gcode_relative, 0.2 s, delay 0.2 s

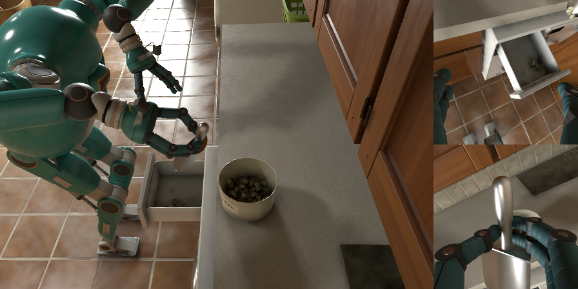R 515 -445 191, 93 -8 -36, -20 -93 -31, 10, tips 0 -13 145, 12 14 146, -12 14 146. L 387 -169 87, 43 -41 -81, -45 -87 20, 126, tips 0 75 145, 12 -74 147, -12 -74 147. Camera 594 -953 677, -5 71 -70, 100 3 -5

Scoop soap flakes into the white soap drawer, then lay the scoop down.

T1 G91 G1 X10.0 Y-16.1 Z16.3 A-0.4 B0.0 C-11.5 S0.0
